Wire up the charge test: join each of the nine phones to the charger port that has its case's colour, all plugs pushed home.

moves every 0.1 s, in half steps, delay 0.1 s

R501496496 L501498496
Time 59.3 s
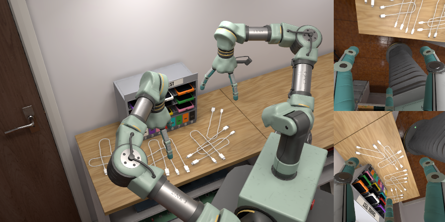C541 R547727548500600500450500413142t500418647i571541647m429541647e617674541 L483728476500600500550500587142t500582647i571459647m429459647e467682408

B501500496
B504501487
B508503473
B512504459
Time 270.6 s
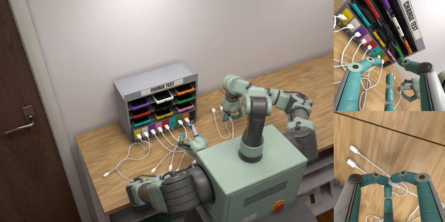C541 R569800581505598517506517402010t500489629i513504632m487504632e630749539 L513777535471509595501401510044t500530647i526485647m474485647e463787465

R613500470500600500500e574478474
R602504438500602500500e577476471
R590508410500604498500 Le495494507
R577514398500600498500
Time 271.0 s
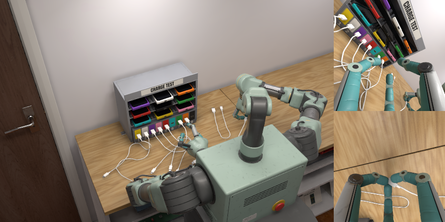C541 R585800577512598513460517410010t500489629i513504632m487504632e640746536 L513777535471509595501401510044t500530647i526485647m474485647e463787465

R565522400500588500500
R548534420500568500500
R530544446500544500500
R514546470498524500500
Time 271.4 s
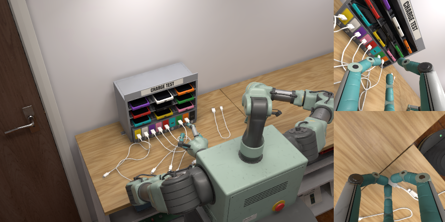C541 R597804562517598506422517439010t500489629i513504632m487504632e651742531 L513777535471509595501401510044t500530647i526485647m474485647e463786465

R506538487m513497491
R501526494
R499512496500502500500
hold
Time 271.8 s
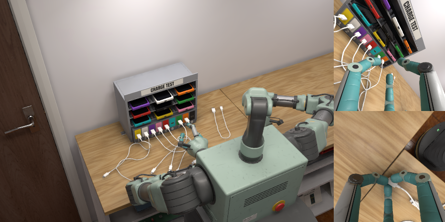C541 R599811559518598503416517448010t500489629i513504632m487504632e652745529 L513777535471509595501401510044t500530647i526485647m474485647e463786465

hold
hold
R500496498
R498492502
R495488507
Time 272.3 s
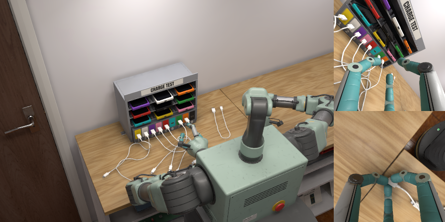C541 R599812559518598503416517448010t500489629i513504632m487504632e652745529 L513777535471509595501401510044t500530647i526485647m474485647e463786465

R490480517500496500500
R484476526500492500500
R472474540502476500500
R460476555502458500500
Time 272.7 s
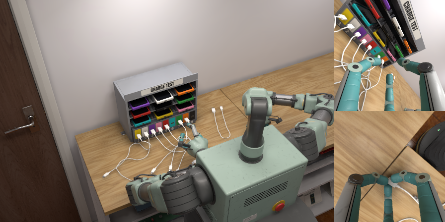C541 R597809562518598504417517446010t500489629i513504632m487504632e651745530 L513777535471509595501401510044t500530647i526485647m474485647e463786465

R448484567500436500500
R441490576500422500500
R439498576500418500500
R441504572502424500500
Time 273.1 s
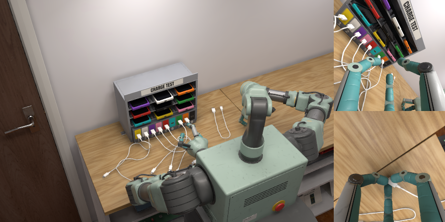C541 R589807573515598509439516422010t500489629i513504632m487504632e643746534 L513777535471509595501401510044t500530647i526485647m474485647e463786465

R453512560502442500500
R465518548502460500500
R477518531502478500500i486497491
R485516518
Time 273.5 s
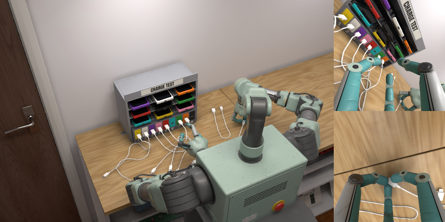C541 R582809583511598513466516407010t500489629i513504632m487504632e635751537 L513777535471509595501401510044t500530647i526485647m474485647e463786465

R493508509
Rt500502499
Rm514497491
hold
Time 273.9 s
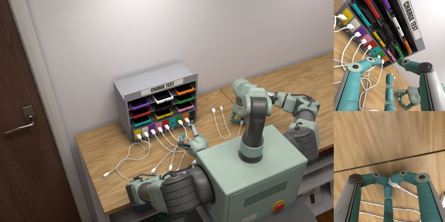C541 R581811585511598514469517406010t500489629i513505632m487504632e632752537 L513777535471509595501401510044t500530647i526485647m474485647e463786465

Ri486496490
hold
Ri489497493m510497493 L500498498
Rt500501500i496499498m504499498 L508498501
Rt500499500i501500500m499500500 L520498505502500498500
Rt500498500i502501500m498501500 L533498511505500497500
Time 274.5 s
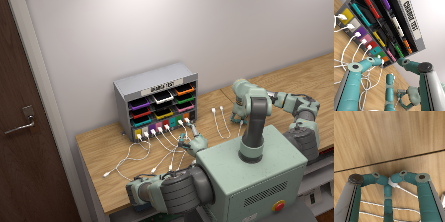C541 R581811585511598514469517407010t500489630i513505632m487504632e632753537 L513777535471509595501401510044t500530647i526485647m474485647e463786465

Rt500496500i503502500m497502500 L542498514505500495500
R500494498t500495500i504503500m496503500 L544498514505500495500
R500490498t500487502i510507500m490507500 L539498512
R500476498t500484502i512509500m488509500
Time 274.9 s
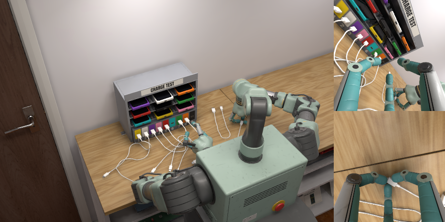C541 R581811585511598514469517407018t500484630i516507632m483506632e633752537 L520777538471508595499400508044t500530647i526485647m474485647e471788468

R496458497t500486502m490508500 L512498502
R487440504500496500500i506505500
R474432514500492500500t500497501
R448440537498484502500m499502501
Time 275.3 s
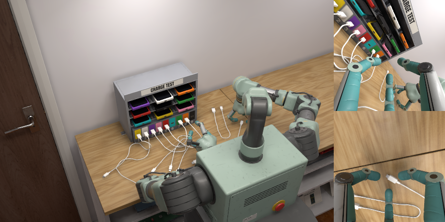C541 R580807585511598514469517406045t500469632i527514632m473514632e633750538 L522777539471508595498400507044t500530647i526485647m474485647e472788469

R423458560497476504500e409494531
R400476577497470506500e376506533
R387488587497466508500
R385492586497464508500
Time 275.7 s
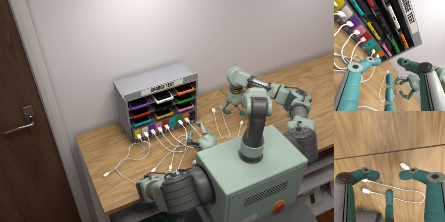C541 R570799593508599514479515403048t500468633i528515632m472516633e621747543 L522777539471508595498400507044t500530647i526485647m474485647e472788469

R389494583497464508500
R410496566499470506500
R433496547501478504500
R462498525
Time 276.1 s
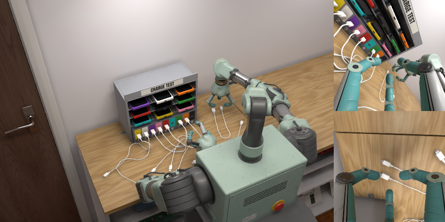C541 R553799607501599512497512401048t500468633i528515632m472516633e598746546 L522777539471508595498400507044t500530647i526485647m474485647e472788469

R482496510502494500500
hold
hold
hold
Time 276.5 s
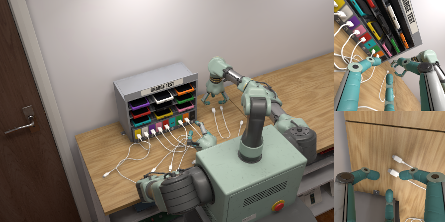C541 R548799611500599512502512401048t500468633i528515632m472516633e590744546 L522777539471508596498400507044t500530647i526485647m474485647e473788469

hold
L498496498
hold
R499496496
hold
L498496498
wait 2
R499520494500498500500t500504500i496498501m504497500
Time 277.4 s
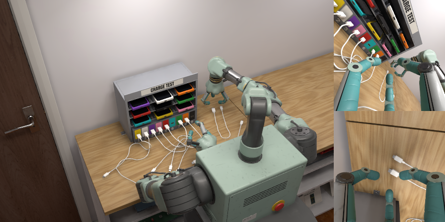C541 R548799611500599512502512401048t500468633i528515632m472516633e589743546 L522777539471508596498400507044t500530647i526485647m474485647e472788469

R499542492500496500500
R497560492500494500500i496498500
R497560493500494500500t500506500i495498500m505497500
R499548494t500506500i495498500m505498500
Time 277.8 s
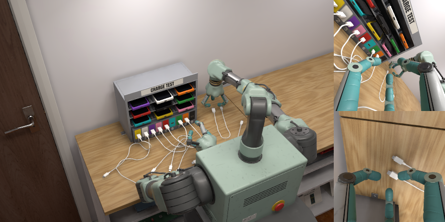C541 R548806611500599512504512401040t500472633i524513633m476514633e588747545 L522777539471508596498400507044t500530647i526485647m474485647e472788469

R501536494i495498500m505498500
R501522494t500503500i495497500m505497500
R499512496t500502500i495497500m505497500
Rt500503500i496497500m505497500
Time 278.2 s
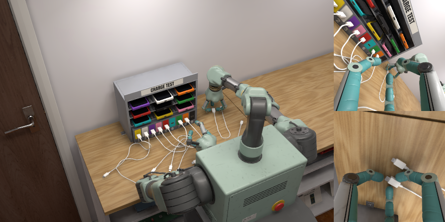C541 R548812611499599512506512401029t500478633i519511633m481511633e587749544 L522777539471508596498400507044t500530647i526485647m474485647e472788469

Rt500503500i495497500m505497500
R501500494t500504500i496497500m504498500
Rt500504500i500501500m500501500
Rt500504500i500501500m500501500
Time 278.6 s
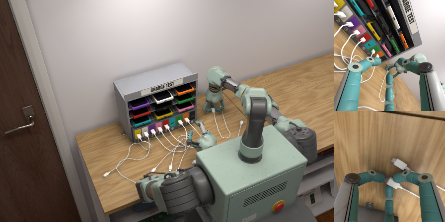C541 R547812611499599512506512401020t500481633i515508633m485508633e587749544 L522777539471508596498400507044t500530647i526485647m474485647e472788469

Rt500500499i497499498m503499498
Rt500502498i494497497m506497497
R501500494
Ri493497497m507497497
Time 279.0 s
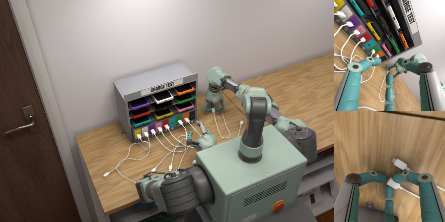C541 R547812611499599512506512401019t500483632i515508632m485508632e587749544 L522777539471508596498400507044t500530647i526485647m474485647e472788469

Rt500503498i492497496m508497496
Rt500504498m508497496
Ri492497496
R501496494t500505497i491496495m509496495
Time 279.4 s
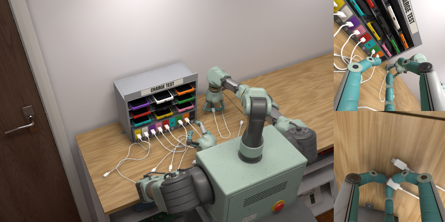C541 R547812611499599512506512401017t500483632i514507632m486507632e587749544 L522777539471508596498400507044t500530647i526485647m474485647e472788469

R501488494
R501474494
R504454488
R507438479
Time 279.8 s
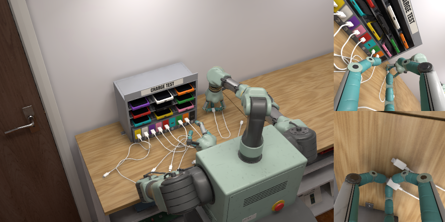C541 R547812610499599512506512401016t500483632i514507632m486507632e587749544 L522777539471508596498400507044t500530647i526485647m474485647e472788469

R519438454
R533448428
R547468398
R556482377
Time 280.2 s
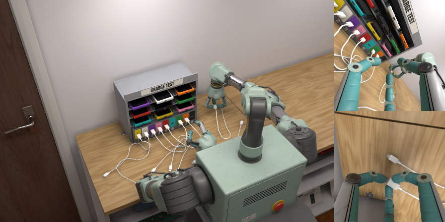C541 R550803606499599512506513401016t500483632i514507632m486507632e597749545 L522777539471508596498400507044t500530647i526485647m474485647e472788469

R562492363
R561496359
R556496361
R545496367496498499500
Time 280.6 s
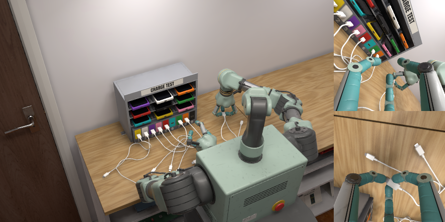C541 R559801586499599513506513401016t500483632i514507632m486507632e618753542 L522777539471508596498400507044t500530647i526485647m474485647e472788469

R514490385496494499500
R475482406494490499500
R429470431494486499500
R392462452494482499500
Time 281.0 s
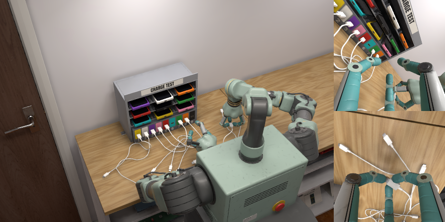C541 R562800566499599512509512401016t500483632i514507632m486507632e627751540 L522777539471508596498400507044t500530647i526485647m474485647e472788469

R370458465492480499500
R361456470492480499500 L500500498
R365456472492480499500 L506506499
R374458474494480499500 L516518502
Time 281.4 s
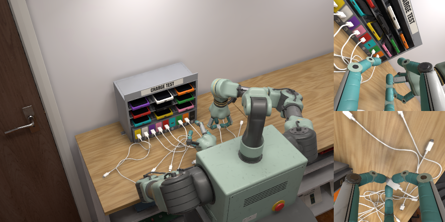C541 R545795562499600508518508402016t500483632i514507632m486507632e613747545 L522777539471508595498400507044t500530647i526485647m474485647e472788469

R398466477496484499500 L527534508
R426474483498488502500 L535548513
R457484490 L535548513
R479490495 L529540510
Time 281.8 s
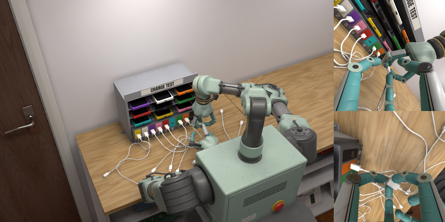C541 R527789558499600505527505404016t500483632i514507632m486507632e597743547 L525782540471508595498400507044t500530647i526485647m474486647e475789469

L520526505m499499500
R497496495500500500500
R499496496
hold
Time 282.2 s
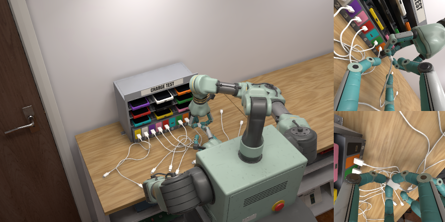C541 R525789558498600505528505404016t500483632i514507632m486507632e594742547 L529787542471507595498400507044t500530647i526485647m474485647e479790469

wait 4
R500498498
hold
hold
L494494513492500499500t500494500i495503500m505503500e494484515
L490492529486500498500
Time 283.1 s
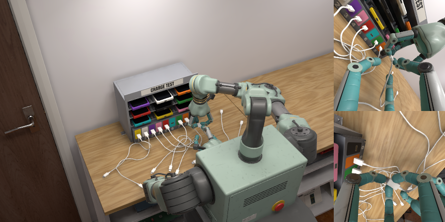C541 R525789558498600505528505404016t500483632i514507632m486507632e594742547 L529788542471508596498400507044t500530647i526485647m474485647e478790469

L486492542482500497500t500494500
Ri491497495m509497495 L485494546482500497500t500494500i495503500m505503500
L486498540t500494500i495503500m505503500
L490498531t500494500i495503500m505503500
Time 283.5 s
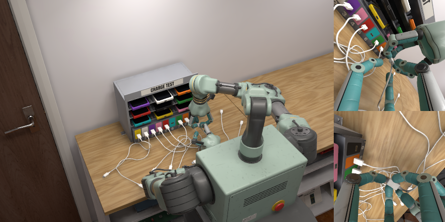C541 R525789558498600505528505404016t500483632i514507632m486507632e594742547 L527787548471515595497401515032t500523647i521488647m479488647e478786473

L491500519t500494500i495503500m505503500
R500496498 L494500511t500494500i495503500m505503500
Lt500494500i495503500m505503500
L498498502t500500499i495503500m505503500
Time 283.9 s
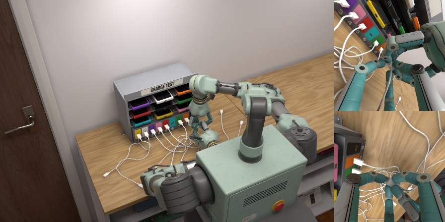C541 R525789558498600505528505404016t500483632i514507632m486507632e594742547 L526788552471518594497402518018t500516647i515491647m485491647e477784475

Li495503499m505503499
Li494504499m506503499
Li494504499m505503499
Lm500501500
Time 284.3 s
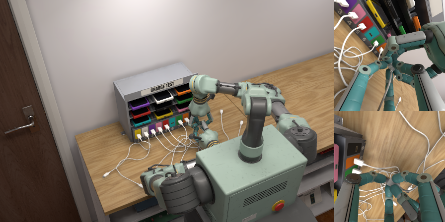C541 R525789558498600505528505404016t500483632i514507632m486507632e594742547 L526788553472518594497402518011t500516647i510493647m490494647e477784475

Lt500492496i491506494m509506494
Lt500477487i476516479m525515479
Lt500466476i465522461m537522461
Lt500464473i464523457m537523458
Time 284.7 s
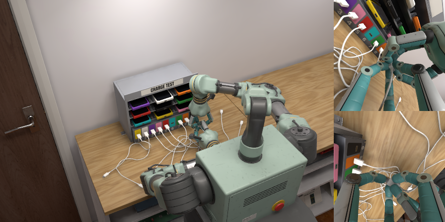C541 R525789558498600505528505404016t500484632i514507632m486507632e594742547 L526788553471518594497402518005t500515646i505495645m494495645e477784475

Lt500466474i464523457
Lt500467475
Li465523458
hold
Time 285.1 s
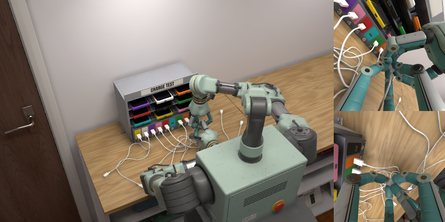C541 R525789558498600505528505404016t500484632i514507632m486507632e594742547 L526788553471518594497402518002t500513645i504495644m495495644e477784475

Rt500503497i493498496m507498496
R500490502t500501499i497499499m503499499
R503480507t500499500i501500500m499500500
R518468517t500497500i502501500m498501500
R536460527500496500500t500496500i503501499m498501499e525480506
R563466537500486498500t500495501i504502500m498502499e546492503
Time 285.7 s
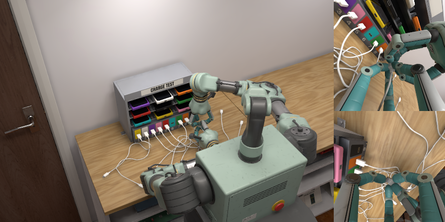C541 R526786559498600505528505404021t500482631i515508632m481509634e595741547 L526788553472518594497402518002t500513645i504495644m495495644e477784475

R585478542500468498500t500488501i510506500m494506497 L496500499
R587498539499444496500t500488501i511507500m490507499 L503506510502496500500
R584512536499424496500i509506500m492505499 L506518525504492501500
R578522533497408493500m496503500 L509538550508484499500
